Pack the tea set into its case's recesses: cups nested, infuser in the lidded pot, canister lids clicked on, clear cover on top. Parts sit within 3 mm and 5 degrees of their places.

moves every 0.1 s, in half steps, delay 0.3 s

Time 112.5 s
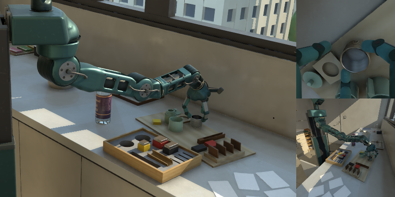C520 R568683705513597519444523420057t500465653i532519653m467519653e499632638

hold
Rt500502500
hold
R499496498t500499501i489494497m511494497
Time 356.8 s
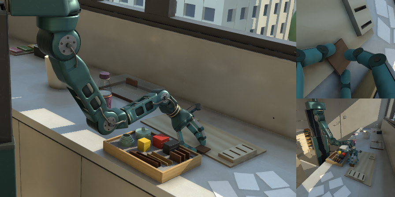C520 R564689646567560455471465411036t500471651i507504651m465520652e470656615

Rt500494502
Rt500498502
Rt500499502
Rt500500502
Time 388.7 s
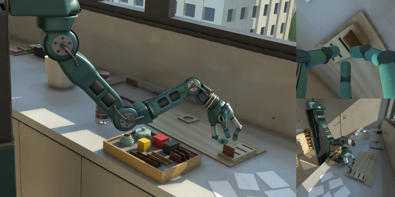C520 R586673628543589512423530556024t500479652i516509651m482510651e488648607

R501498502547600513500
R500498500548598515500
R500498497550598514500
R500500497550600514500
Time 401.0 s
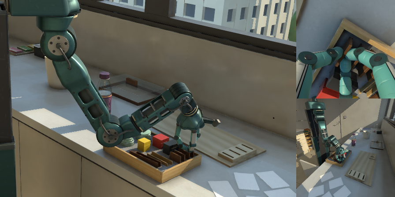C520 R548682619501600504429504429003t500486652i507504651m493504650e478657594

Rt500499499i502501500m498501500
Rt500499499i502501500m498501500
hold
hold
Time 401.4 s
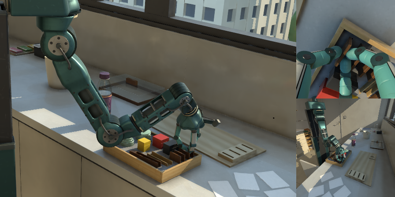C520 R548682619501600504429504429007t500484653i508505651m492505650e478657594

hold
R501498502t500501500
hold
Ri503502500m499501500
hold
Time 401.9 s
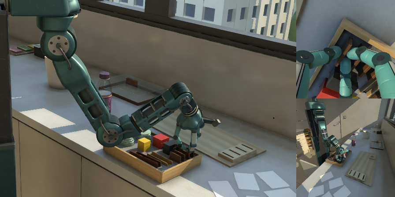C520 R548682619501600504429504429010t500483652i510506651m490506650e478657594

Ri502501500
Rm499501501
Ri501500501
hold
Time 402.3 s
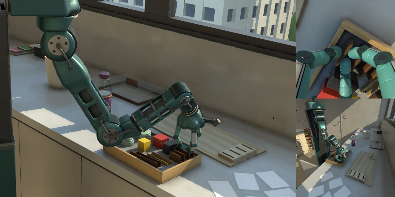C520 R548682619501600504429504429012t500484652i512507651m489506650e478657594

R500496500
R500492500
R500488500m499500500
R500484500i501501500m499501500
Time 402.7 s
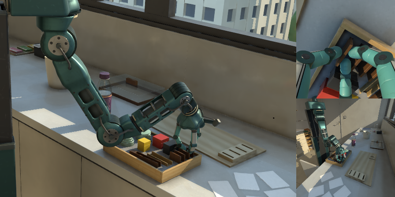C520 R548681619501600504429504429013t500484652i513507652m488507651e478657594

R500476500m498501501
R500472500
R500482500
hold
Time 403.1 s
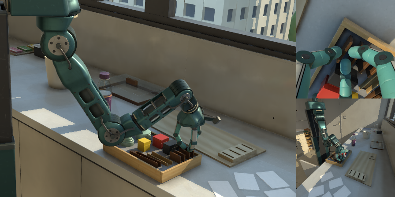C520 R548678619501600504429504429014t500484652i513508652m487507651e480656595

hold
R481494490498500501500t500503500i498499500m503498500
R461488478t500501499i498499499m502499499
R441488466498500501500t500505498i493496497m507496497
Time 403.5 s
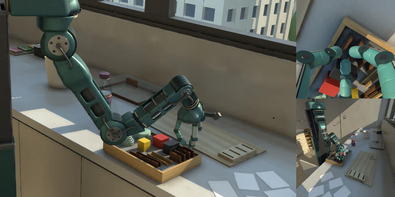C520 R548676619501600504429504429015t500484652i514508652m486508652e481655595

R429490457498498501500t500502500i498499500m501499500
R421498454496498501500t500502500i497498499m503498499
R419506455496500501500t500505498i494497497m507496497
R425512458497502503500t500498501i502501501m499501501
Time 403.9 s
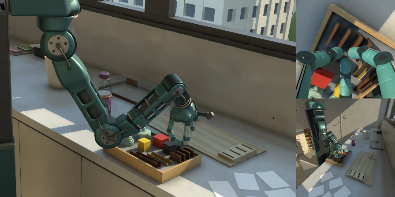C520 R539674614501600503429503429008t500487651i510506651m490506651e477658593

R436516462497502503500t500502499i498499499m502499499
R450516471t500498502i503502503m496502502
R465512479t500501500i499499500m502499500
R481506490t500504498i494497497m507496497
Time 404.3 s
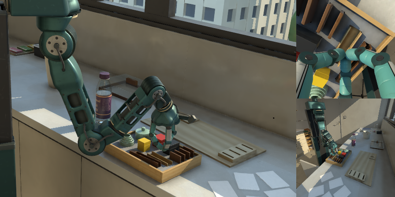C520 R523675605501600501429502429003t500489651i508505650m492504651e464663589

R495502497498500501500t500499501i501501501m498501501
hold
hold
R501514502
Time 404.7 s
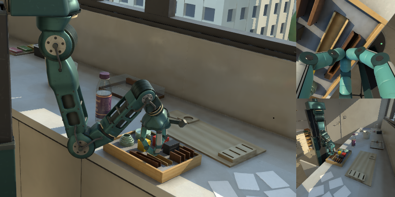C520 R516677601500600500429501429001t500490651i507504650m494504651e457665588

R501524502
R498520501
hold
hold
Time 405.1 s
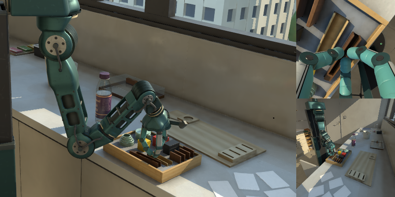C520 R517680601500600500429500429008t500488653i510506652m490506652e455666588

hold
R500502500
R500506500
R500510500
R500512500
R500512500
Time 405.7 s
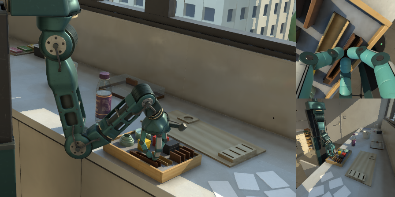C520 R517681601500600500429500429008t500488653i510506652m490506652e454666588

R500500500
Ri502501501
Ri502501501
hold
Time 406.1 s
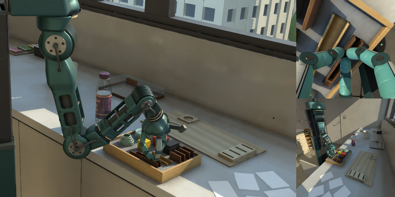C520 R517682601501600500429500429007t500488653i509505651m490506652e453666588

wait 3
R498502501i502501501
R497502503
R498502504
R497502505
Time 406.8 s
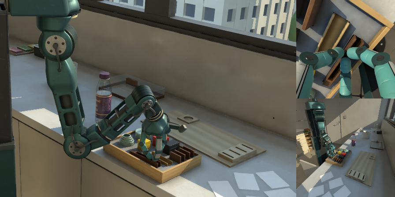C520 R517682601500600500429500429008t500488653i510506652m490506652e453666588

hold
hold
R500500500i499500500
hold
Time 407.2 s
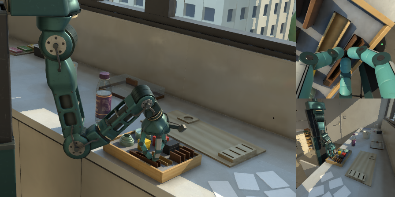C520 R516682602500600500429500429009t500488653i511506652m489506652e453666588

hold
R500502500
R500508500
R499512498
R499510498
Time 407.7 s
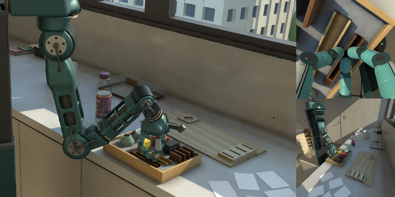C520 R516682602500600500429500429009t500488653i511506653m489506652e453666588

hold
R500500500
hold
hold
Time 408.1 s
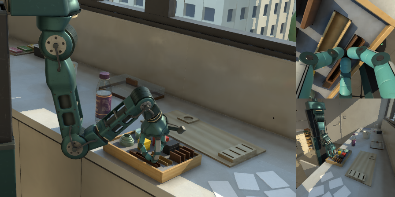C520 R516683602500600500429500429008t500488653i510506652m490506652e451666588

hold
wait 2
R498496501
R498490501
R500480500
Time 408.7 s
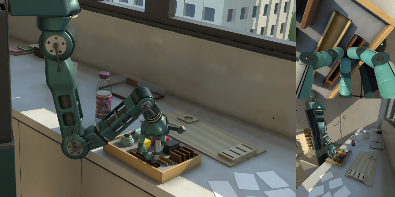C520 R516683602500600500429500429008t500488653i510506652m489506652e452666588

R500470500
R500458500
R500452500
R502466499
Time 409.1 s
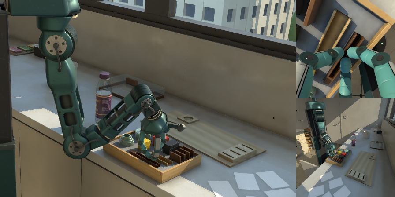C520 R516680602500600500429500429008t500488653i511506653m489506652e454666588

hold
hold
hold
R500496500
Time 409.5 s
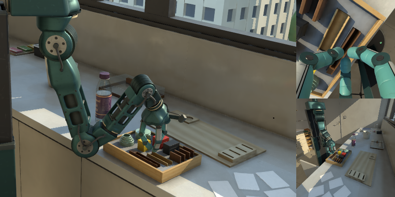C520 R516673602500600500429500429008t500488653i511506653m489506652e460665588

R500484500e498484501
R500466500e498466501
R500452500e503454500
R498446501e508454501
R500450500e506456501
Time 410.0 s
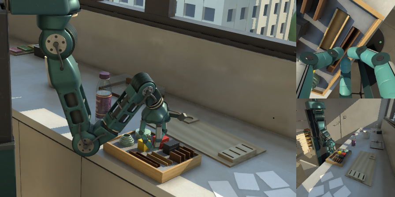C520 R516669602500600500429500429008t500488653i511506653m489506652e460661588

R500456500e500458500
R500464500e494458499
R500476500e487464500
R500490500
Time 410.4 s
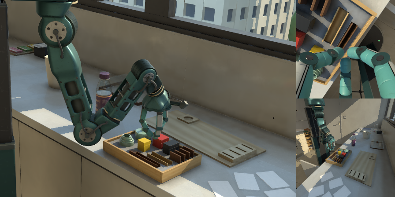C520 R516659602500600500429500429008t500488653i511506653m489506652e461652588

hold
hold
hold
hold
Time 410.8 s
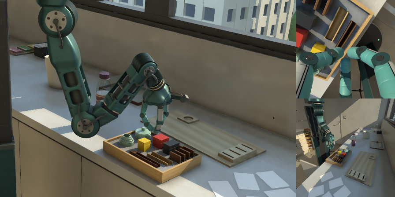C520 R516656602500600500429500429008t500488653i511506653m489506652e459647588

R486508521500494500500t500496500i504502500m496502500
R471518544500484500500t500490500i509505500m491505500
R455526565500474500500t500485500i513508500m487508500
R445532578500468500500t500483500i515509500m485509501
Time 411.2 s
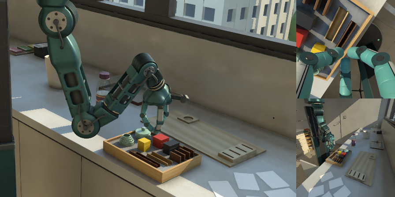C520 R515656603500600500430500428009t500487653i511506653m489506652e459647588

R443536585500464500500
R443536585500462500500m493504500
R446534580500464500500
R451532573501466502500
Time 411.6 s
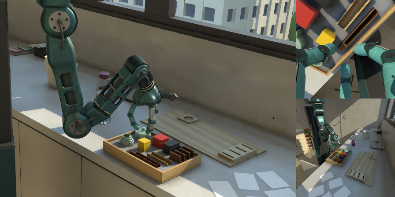C520 R506662616500600499444499417040t500471653i524514653m476514653e451649590

R460524558503474500500
R472516541503482500500
R486508521503490500500
R495504507
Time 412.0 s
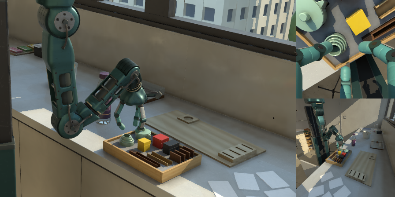C520 R495669633500600499467499405049t500467653i528516653m472516652e444650591

hold
hold
hold
hold
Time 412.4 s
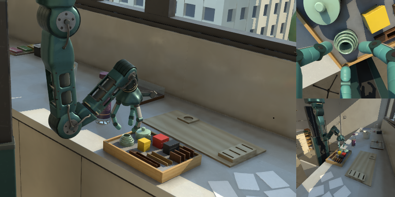C520 R492670637500600500473500404049t500467653i528516653m471517652e442650590

R500514500t500502500i499500500m501499500
R500530500t500504499i495497499m505497499
R499534498t500502500i498499500m502499500
R499528498t500502499i497498499m502499499
R500522497t500506499i493496498m506496498
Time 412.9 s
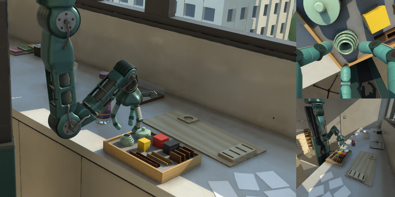C520 R492672637500600500473500404048t500468653i528516653m472516652e440650589

R502518499t500501500i498499500m501499500
R500510500t500504499i494497498m506497499
Rt500498501i503502501m498501502
hold
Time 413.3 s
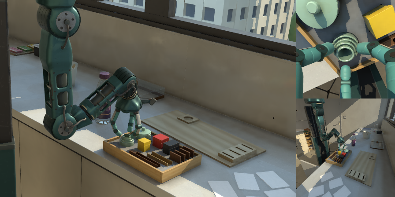C520 R492677636500600500473500404041t500471652i524514652m475514651e438650588

hold
Rt500504500i497499501m504498500
Rt500505500i497498501
Rt500505500i496498500
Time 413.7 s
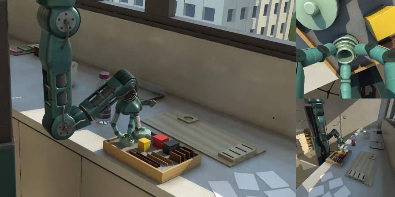C520 R492679636500600500473500404038t500472652i523513652m477513652e438650588

Rt500504500i496497500m504498500
Rt500502499i496498498m504498498
Rt500504499i495497498m506497498
Rt500504498m506496497
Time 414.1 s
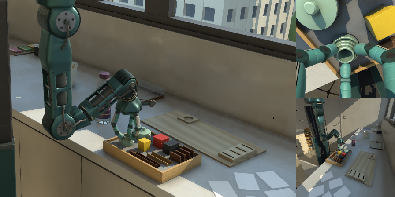C520 R492679636500600500473500404032t500476652i521512653m479512652e438650588

Rt500505498i495497498m506496498
Rt500505498i493496497m507496497
hold
hold
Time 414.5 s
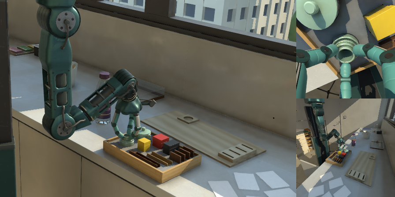C520 R492679636500600500473500404029t500477652i519511652m480511652e438650588

hold
R498500501
hold
hold
hold
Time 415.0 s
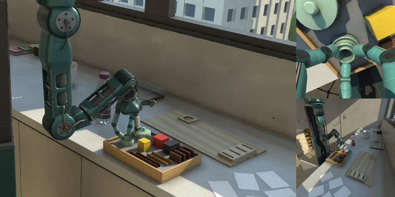C520 R492679636500600500473500404028t500478652i519511652m481511652e438650588

Rt500502499i497498499m504498499
R500498500t500501500i499500500m501500500
Rt500499500i501501500m499501500
R501492502t500498500i502501500m499501500
R504472499t500497500i502501500m498501500
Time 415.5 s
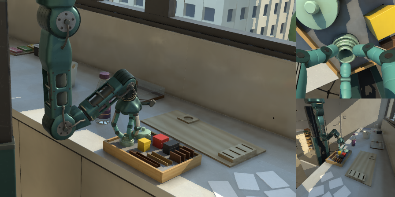C520 R492679636500600500473500404029t500477652i519511652m480511652e438650588

R509452495498504501500t500496500i503502500m497502500
R530442483497516500500t500491500i508505500m492505500
R554440471496528498500t500486500i512507500m488507500
R568446463496534498500t500485500i514508500m486508500
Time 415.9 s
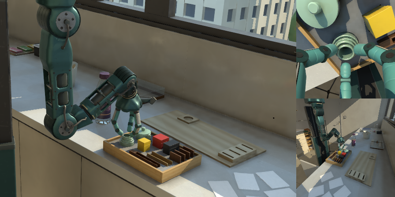C520 R493675636500600500473500404033t500475652i521512652m479512652e439650588

R575452459494536499500
R578456457493538498500
R580454455495538497500t500498500
R577456458495534497500
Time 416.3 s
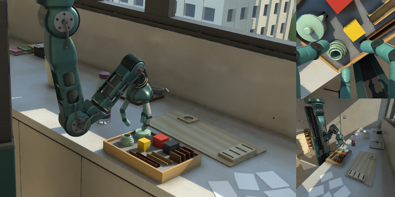C520 R506662629501600497451498413065t500459652i535520652m465520653e453648595

R572460462495528497500
R557468469495522497500
R541476477497516497500
R520488489499508498500
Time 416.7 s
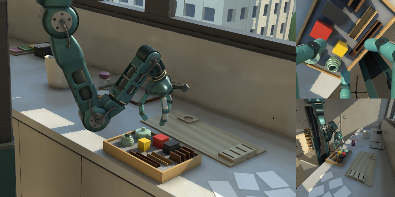C520 R522653620501600493431496427069t500457652i537521652m463521652e468644597

R505496496
hold
hold
Rt500511500i511506500m509495500
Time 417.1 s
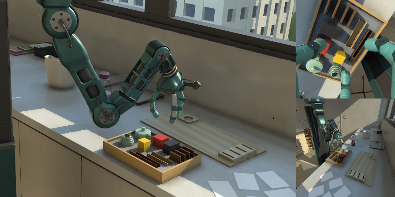C520 R528650617502600492426496433070t500457652i537521652m463521652e473642598

Rt500512503i517510500m507496503
Rt500512503i517510500m507496503
Rt500513501i513507500m508495502
Rt500516498i509505500m511494499
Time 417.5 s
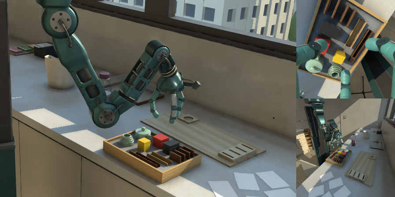C520 R527650617502600492426496433067t500462652i541524652m466520653e473642598

Ri507504500m512493498
Ri507504500m512493497
Ri506503500
Ri506503500
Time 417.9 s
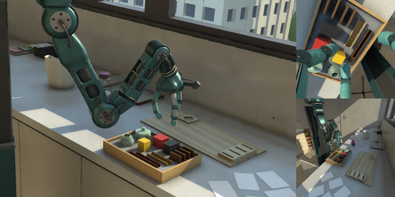C520 R527650617502600492426496433058t500481653i559534653m478513654e473642598

Ri505503500
Ri505503500
Ri505503499
Ri506503499
Ri506503499 B497500495
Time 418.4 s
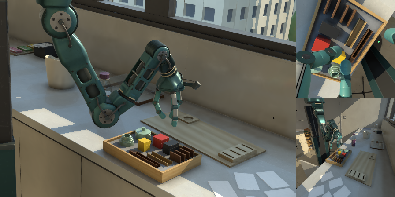C520 R527650617502600492426496433058t500484653i568539653m486508652e473642598

Ri505503499 B491500485
Ri504502499 B483500473
R496498495 B476501463
B470501453
B465502444
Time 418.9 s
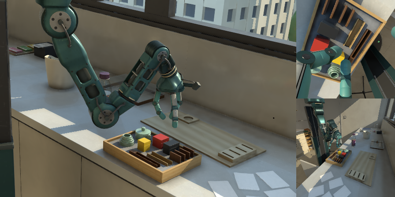C520 R527650614501600491424495435063t500484653i575543651m486508652e470642595

R499498499 B460502437
B456503431
B453503426
B450504421
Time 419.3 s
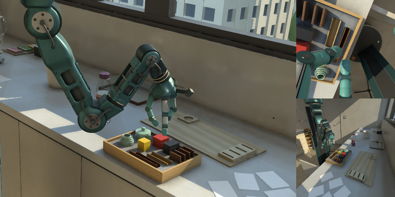C520 R517650593500600492416496446064t500484653i576544651m486508652e458642582

R497498501498502499500 B448504419
B448504418
R499500502500500500500 B448504420
B450504421
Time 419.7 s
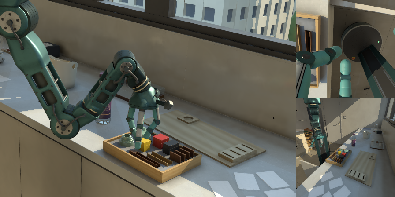C520 R501650570499600492407496463064t500484653i576544651m486508652e443642572

B452504424
B455504429
B458503437
R502500502 B463502445
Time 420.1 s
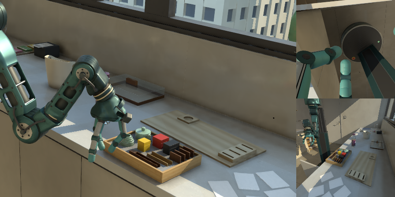C520 R471650543497600492401496490064t500484653i576544651m486508652e413642560

B469502452
B475502460
R504502500 B481501471
R504502500 B488501483
